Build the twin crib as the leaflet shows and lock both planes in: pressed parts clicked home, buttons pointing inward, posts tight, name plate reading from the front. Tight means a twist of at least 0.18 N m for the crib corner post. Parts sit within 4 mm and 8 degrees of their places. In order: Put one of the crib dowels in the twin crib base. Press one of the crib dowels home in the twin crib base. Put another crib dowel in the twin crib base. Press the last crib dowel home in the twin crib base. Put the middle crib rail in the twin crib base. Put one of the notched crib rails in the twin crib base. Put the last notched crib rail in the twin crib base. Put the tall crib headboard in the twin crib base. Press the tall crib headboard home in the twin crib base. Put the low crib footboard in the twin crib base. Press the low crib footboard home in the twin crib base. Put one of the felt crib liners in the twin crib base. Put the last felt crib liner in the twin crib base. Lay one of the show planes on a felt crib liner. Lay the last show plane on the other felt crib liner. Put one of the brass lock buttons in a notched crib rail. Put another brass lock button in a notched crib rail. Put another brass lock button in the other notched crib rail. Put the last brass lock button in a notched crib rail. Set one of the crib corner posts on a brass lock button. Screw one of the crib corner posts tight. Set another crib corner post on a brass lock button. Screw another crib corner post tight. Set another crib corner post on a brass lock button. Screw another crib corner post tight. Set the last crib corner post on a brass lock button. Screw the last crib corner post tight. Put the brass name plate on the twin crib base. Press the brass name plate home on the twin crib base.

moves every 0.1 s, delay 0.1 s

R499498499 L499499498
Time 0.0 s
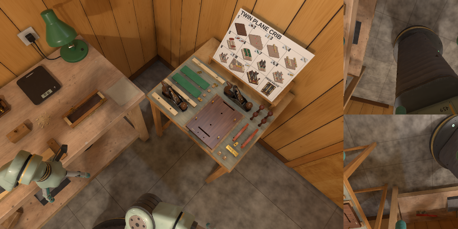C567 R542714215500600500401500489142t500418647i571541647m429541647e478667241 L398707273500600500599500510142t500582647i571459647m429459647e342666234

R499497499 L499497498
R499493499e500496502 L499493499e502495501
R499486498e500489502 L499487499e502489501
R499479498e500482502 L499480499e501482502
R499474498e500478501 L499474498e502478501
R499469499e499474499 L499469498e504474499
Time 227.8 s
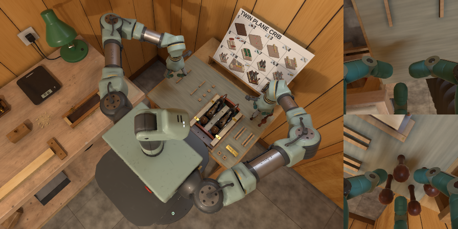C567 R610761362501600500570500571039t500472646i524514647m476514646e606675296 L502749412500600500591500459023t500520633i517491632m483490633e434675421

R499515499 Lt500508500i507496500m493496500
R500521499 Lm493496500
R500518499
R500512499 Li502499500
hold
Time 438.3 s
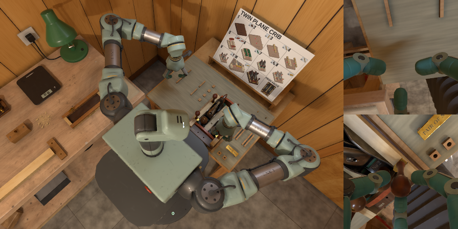C567 R559758332500600500459500409031t500477646i520512646m479512647e610690284 L502749412500600500591500459040t500528633i524486632m476486633e434676421

R499499499500435500500
R499499499500435500500
R500499498500435500500
R500498499500435501500
R500498499500435501500
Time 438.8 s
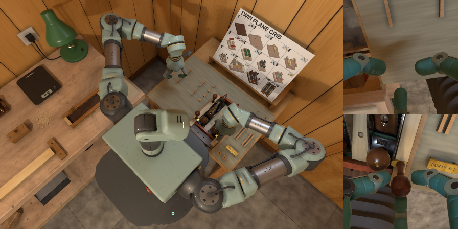C567 R559758332500600500558500419031t500477646i520512646m479512647e610680287 L502749412500600500591500459040t500528633i524486632m476486633e434676421

R500498499501435501500e496477506
R500499498501435500500
R500499498501435500500
R500499499500435500500
R500499499500434500500
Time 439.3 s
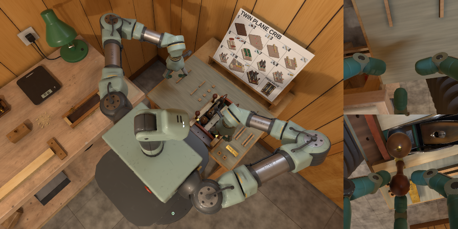C567 R559758332500600500600500508031t500477646i520512646m479512647e608669290 L502749412500600500591500459040t500528633i524486632m476486633e434675421

R500499499500434500500
R499499498500435500500
R499499499500435500500
R500498499500435500500
R500499499500435500500
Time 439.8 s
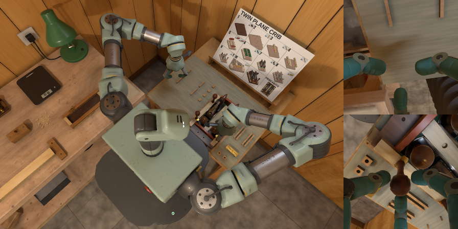C567 R559758331500600500543500590031t500477646i520512646m479512647e604660294 L502749412500600500591500459040t500528633i524486632m476486633e434675421

R500499498500439500500
R500499499500458500500
R500498499500480500500
R500499499500495500500
hold
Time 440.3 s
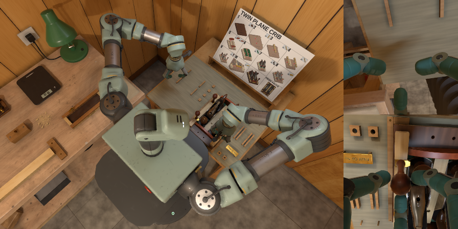C567 R559758332500600500467500594031t500477646i520512646m479512647e601654297 L502749412500600500591500459040t500528633i524486632m476486633e434675421

hold
Rt500503501i497498501m504498500
R499499498t500511501i491494501m510494500
Rt500504500i497498499m503498499
Rt500510495i486492493m514492493
Rt500519488i475485482m523486483
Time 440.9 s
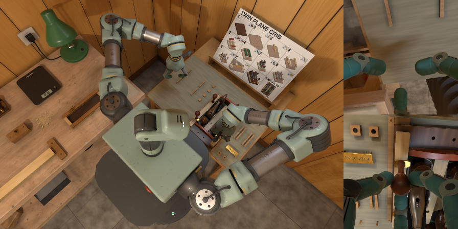C567 R559758332500600500466500594022t500481648i517510648m484509647e601654297 L502749412500600500591500459040t500528633i524486632m476486633e434675421

hold
R500498499500504500500t500517491i478487486m520489487
R500498499500522500500
R500498498500543500500
R500498498501557500500
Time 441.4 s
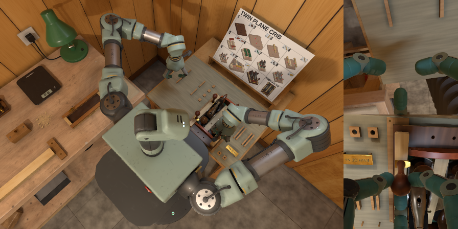C567 R559758332500600499474500597020t500482646i516510646m486508645e601655297 L502749412500600500591500459040t500528633i524486632m476486633e434675421

R500498499501561500500
R499498499500562500500t500518491i477485485m521488487e507515493
R499498499500562500500t500520489i474484482m524486484
R499498499500562500500t500523487i472482479m526485481
R499498500500562500500t500524486i471482478m528484480
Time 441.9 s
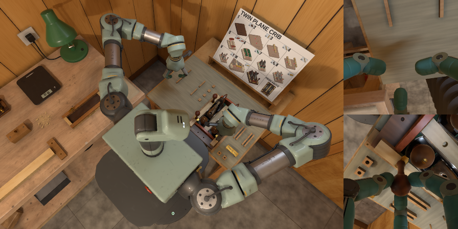C567 R559758331500600500555500584019t500482646i516510646m486508645e605662293 L502749412500600500591500459040t500528633i524486632m476486633e434675421

R500498500500563500500
R500498500500563499500m528485480
R500497500500562499500
R500497500500562499500
R500498500500562500500
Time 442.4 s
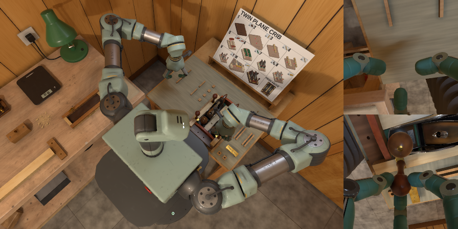C567 R559758331500600500599500490019t500482646i516509646m486508645e608671290 L502749412500600500591500459040t500528633i524486632m476486633e434675421

R501498500501562500500
R501497500501562499500
R501497500500560499500
R501497500500548499500
R501497500500535500500
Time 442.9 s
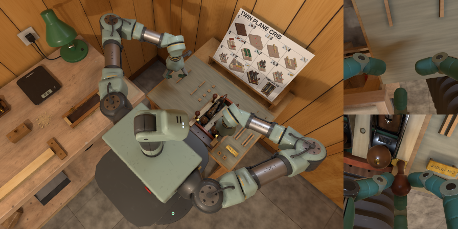C567 R559758331500600500547500412019t500482646i516510646m486508645e610681287 L502749412500600500591500459040t500528633i524486632m476486633e434675421

R501497500500525500500i472481478
R502497499500523500500
R502497499501522499500
R502497499501522499500
R501497499500521499500
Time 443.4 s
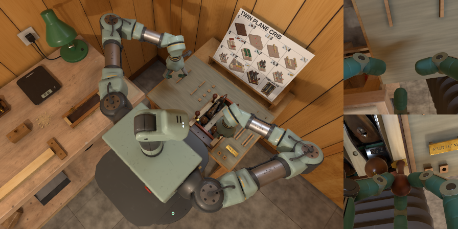C567 R559758331499600500502500400019t500482646i516510646m486508645e610685285 L502749412500600500591500459040t500528633i524486632m476486633e434675421

R502497499500521500500
R502497499500522500500
R502497499500522500500
R501497499500522499500
R501497499500522499500
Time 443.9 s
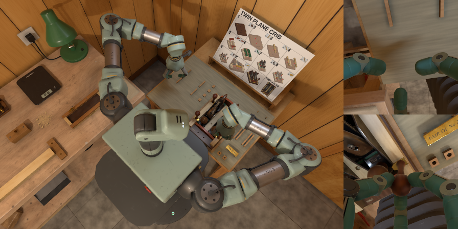C567 R559758332499600500468500405019t500482646i516510646m486508645e610689284 L502749412500600500591500459040t500528633i524486632m476486633e434675421

R501497499500522500500
R502497499500521500500
R502497498500521500500
R501497498500522499500
R502497498500522499500m526482480
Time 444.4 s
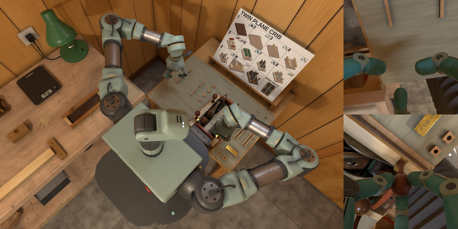C567 R559758332499600500438500421019t500482645i517509646m487510645e610693284 L502749412500600500591500459040t500528633i524486632m476486633e434675421

R502497498500522500500
R502497498500522500500
R502497498500522500500
R501497498500522499500i469483477m524480480
R501497498500522499500
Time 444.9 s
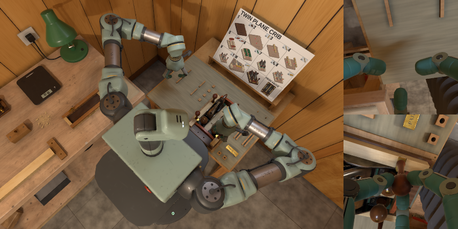C567 R559758332499600500415500447019t500482645i517507646m488511645e610696283 L502749412500600500591500459040t500528633i524486632m476486633e434675421

R501497497500522500500
R501497497500521500500i468485477m523479480
R501497497500517500500
R501497497500512499500
R501497497500509500500t501523486i467487477m522478481
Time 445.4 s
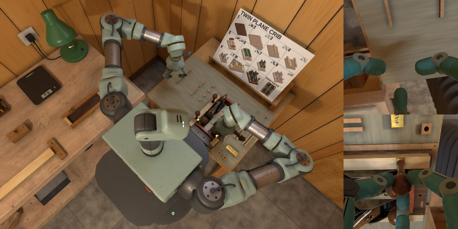C567 R559758332500600500403500475019t500482645i518507646m488511645e609700282 L502749412500600500591500459040t500528633i524486632m476486633e434675421

R501497497500508500500
R501497497499508500500t501523486m521477481
R501497497499508500500
R501497497500508500500t501523486i467488477m521476480
R501497497500508500500
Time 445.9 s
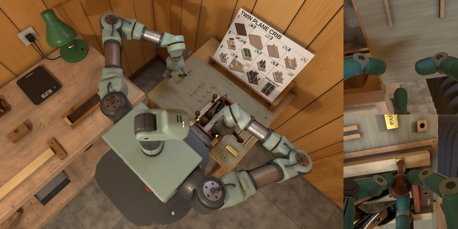C567 R559758332500600500401500490019t500482645i518507646m488511645e609701282 L502749412500600500591500459040t500528633i524486632m476486633e434675421

R501497497500507500500
R501497497500507500500t501523486i466488477m521475480
R500499498500499500500
Rt501523486i466489476m520474480
Rt501523486
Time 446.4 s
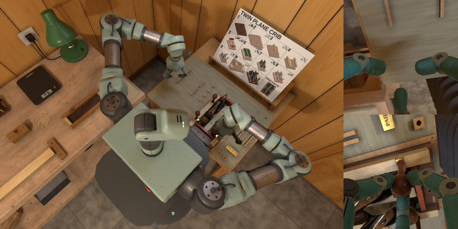C567 R559758332499600501400500499019t500482645i518507646m488511645e609702281 L502749412500600500591500459040t500528633i524486632m476486633e434675421

Rt501523486i466489477m520474480
Rt501523486
Rt501516492i477491487m516483488
Rt500504499i494498498m504495498
Rt500499500i501500500m499500500
Rt500498500i501501500m498501500
Rt500497500i502502500m497501500
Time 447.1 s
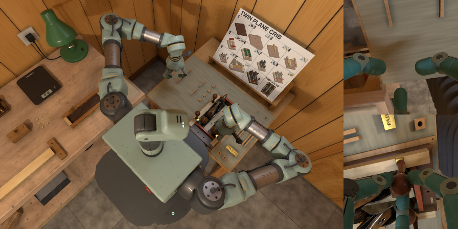C567 R559758332500600500400500495021t500481646i518508646m487511646e609702282 L502749412500600500591500459040t500528633i524486632m476486633e434675421

Rt500495500i504503500m494502500
Rt500488500i510507500m486505500
Ri508507500
Rt500493500
Rt500497501m496501501
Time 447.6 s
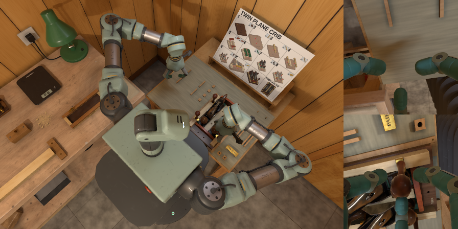C567 R559758332500600500400500496043t500470646i526514646m475516646e609702282 L502749412500600500591500459040t500528633i524486632m476486633e434675421

hold
hold
R500494499
R500480499
R500469498501495500500
R501471496501483500500
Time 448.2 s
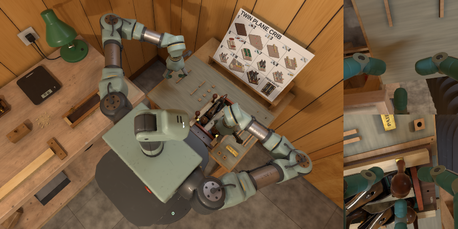C567 R559756332500600500400500496050t500467647i528516646m471517647e609700282 L502749412500600500591500459040t500528633i524486632m476486633e434675421

R503482493500469500500
R505491491499457500500
R506494490500451500500
R506496489500449500500
R506497489500449500500
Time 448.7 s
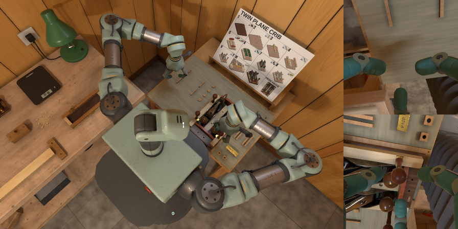C567 R561748329500600500414500449050t500467647i528516646m471517647e611690280 L502749412500600500591500459040t500528633i524486632m476486633e434675421

R506498489500448500500
R506498489500448500500
R506498489500448500500
R505498489500448500500
R506498490500449500500
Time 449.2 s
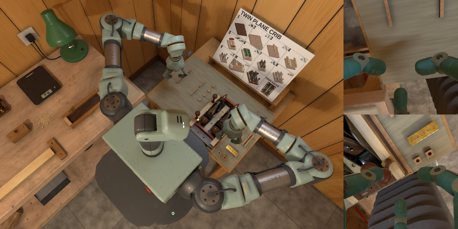C567 R564747325500600500479500402050t500467647i528516646m471517647e613681276 L502749412500600500591500459040t500528633i524486632m476486633e434675421

R506498489500449500500
R506499489500448500500
R506500489500448500500
R506501489500448500500
R506502489500448501500
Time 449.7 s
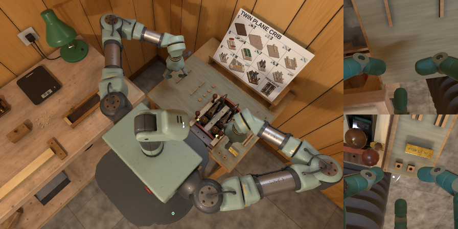C567 R567747320501600500558499418050t500467647i528516646m471517647e614674271 L502749412500600500591500459040t500528633i524486632m476486633e434675421

R506503489500448501500
R506505490500449500500
R505507490500449500500
R505510490500448500500
R506515489500448500500e500494495
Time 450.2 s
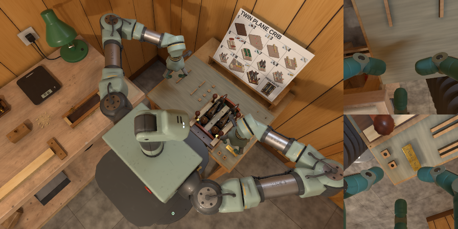C567 R569750316500600500599500487050t500467647i528516646m471517647e614669266 L502749412500600500591500459040t500528633i524486632m476486633e434675421

R506521489500449500500
R506532489500451500500
R505540491500457500500
R503541493500471500500
R501533496500485500500
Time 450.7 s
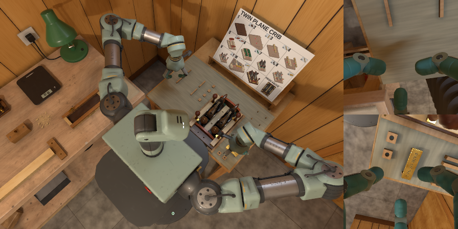C567 R572762311500600500579500561050t500467647i528516646m471517647e614671266 L502749412500600500591500459040t500528633i524486632m476486633e434675421

R500519498500494500500
hold
hold
hold
hold
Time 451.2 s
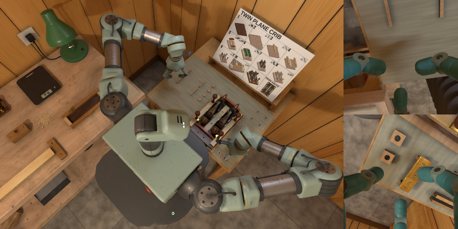C567 R573771311500600500570500572050t500467647i528516646m471517647e615676267 L502749412500600500591500459040t500528633i524486632m476486633e434675421

Rt500505500i504503500m495503500
Rt500510502i515509501m485508501
Rt500510502i515509501m485508501
R499499499t500512501i515509501m486508500
Rt500513498i511506499m489506499
hold
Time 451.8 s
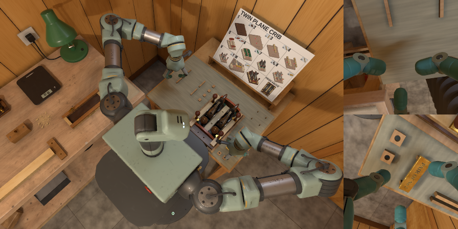C567 R573771311500600500570500571064t500478649i543525648m457524648e615676267 L502749412500600500591500459040t500528633i524486632m476486633e434675421

Rm496503499
hold
Rt500501500
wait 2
R500511499
R500522500501500500500
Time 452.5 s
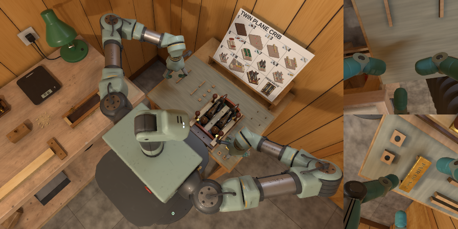C567 R573771311500600500570500571068t500488647i550529646m450529647e615676267 L502749412500600500591500459040t500528633i524486632m476486633e434675421

R500530499
R500527499
R499517498
R499507499
hold
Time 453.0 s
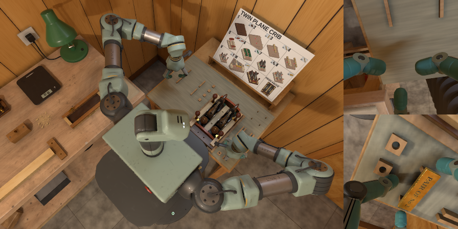C567 R573782311500600500570500571068t500488647i550529646m450529647e614684269 L502749412500600500591500459040t500528633i524486632m476486633e434675421

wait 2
Ri494497500m506496500
hold
Ri494496500m506496500
Ri494497500m506497500
Ri495497500m505497500
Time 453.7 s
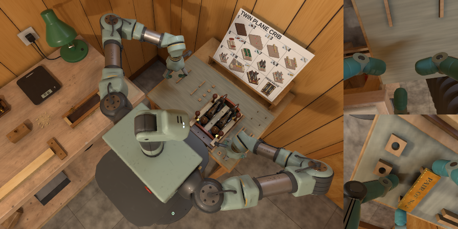C567 R573782311500600500570500571060t500488647i545526646m455526647e614684269 L502749412500600500591500459040t500528633i524486632m476486633e434675421

Ri495497500m505498500
Ri494497500m506497500
Rm507497499
Ri493498499m507498499
Ri492499499
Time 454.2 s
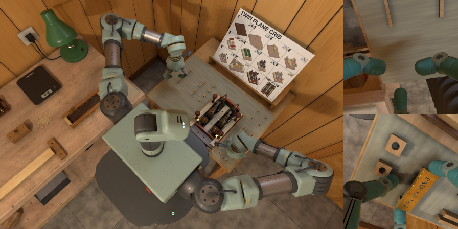C567 R573782311500600500570500571056t500488647i542523647m458523647e614684269 L502749412500600500591500459040t500528633i524486632m476486633e434675421

Ri492500499m508500499
Ri492501499m508501499
hold
R499495499
R499477499e502491491
R499456500
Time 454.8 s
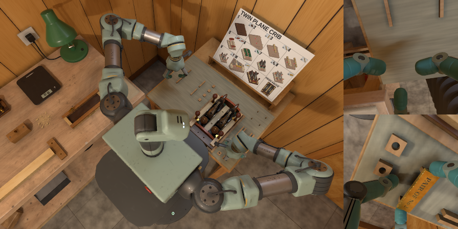C567 R573782311500600500570500571056t500488647i542524646m458524646e614684269 L502749412500600500591500459040t500528633i524486632m476486633e434675421

R497439501
R493432503
R483432507
R472436514
R458450521
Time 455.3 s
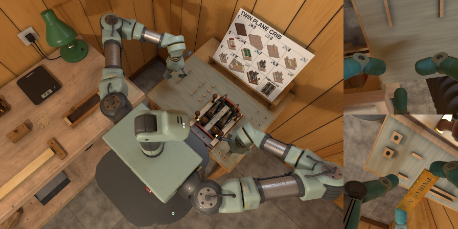C567 R570757312500600501570499571056t500488647i542525646m458524646e614668265 L502749412500600500591500459040t500528633i524486632m476486633e434675421

R447466528
R439487532
R437504532
R444526528
R453542523
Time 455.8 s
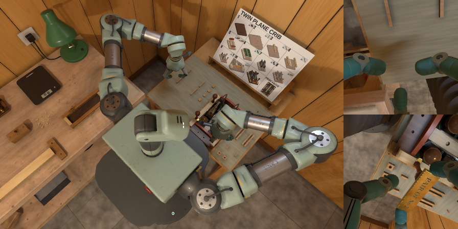C567 R547744325501600500570499572056t500488647i542525646m458524646e605661293 L502749412500600500591500459040t500528633i524486632m476486633e434676421

R468557516
R480561509
R491555503
R496542500
R499523499
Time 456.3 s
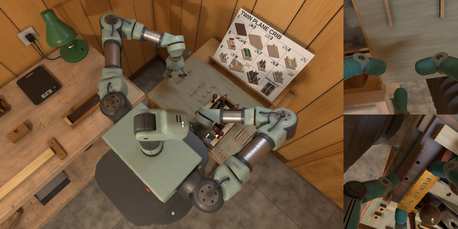C567 R532768333500600500570500571056t500488647i542525646m458524646e594682314 L502749412500600500591500459040t500528633i524486632m476486633e434675421

R500509498
hold
hold
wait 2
R500500499500501500500
R500502499499501500500
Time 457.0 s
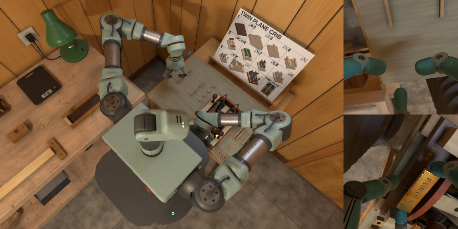C567 R532774333500600500570500571056t500488647i542525646m458524646e593687314 L502749412500600500591500459040t500528633i524486632m476486633e434676421

R501504499498502500500
R501505499
R501505499
R500504498
R500502499
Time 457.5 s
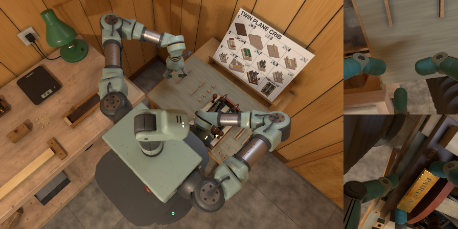C567 R533776333500600498571501570056t500488647i542525646m458524646e593688314 L502749412500600500591500459040t500528633i524486632m476486633e434676421

R500501499
R500501499
R500501498
R500501498
R500501498
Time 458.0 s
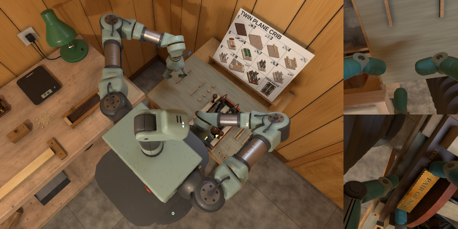C567 R533777333500600498571501570056t500488647i542525646m458524646e593689314 L502749412500600500591500459040t500528633i524486632m476486633e434676421

hold
R500500499
hold
hold
Ri506504500m494504500
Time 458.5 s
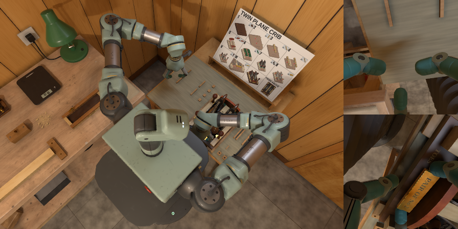C567 R533778333500600498571501570056t500488647i542525646m458524646e593690314 L502749412500600500591500459040t500528633i524486632m476486633e434676421

hold
Rm494503500
Ri506503500m496502500
Ri506503500m499500500
Ri504502500m501499500
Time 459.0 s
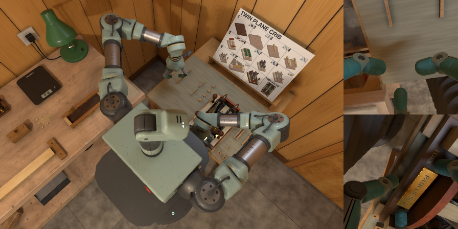C567 R533778333500600499571501570065t500488647i547528646m452528646e593690314 L502749412500600500591500459040t500528633i524486632m476486633e434676421

Ri502500500
Ri498498500
Ri495496500
Ri494496500
Ri494497500
Ri495498500
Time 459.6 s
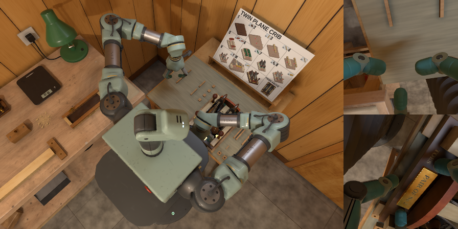C567 R533778333500600499571501570064t500488647i547526646m453527646e593690314 L502749412500600500591500459040t500528633i524486632m476486633e434676421

Ri496500500
Ri499502501
R500496498i502503500
R500493498501499500500i505504500
R500491498i505503500
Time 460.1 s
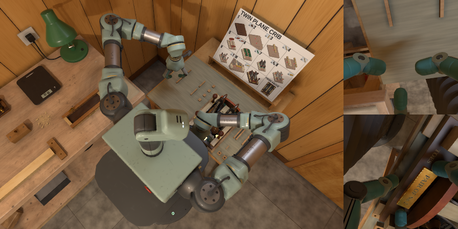C567 R533777333500600499571501570062t500488647i544527647m453527646e593690314 L502749412500600500591500459040t500528633i524486632m476486633e434676421

R500490499501499500500i503500500
Ri500498500
hold
hold
Ri494496500m506497500
Rm505497500
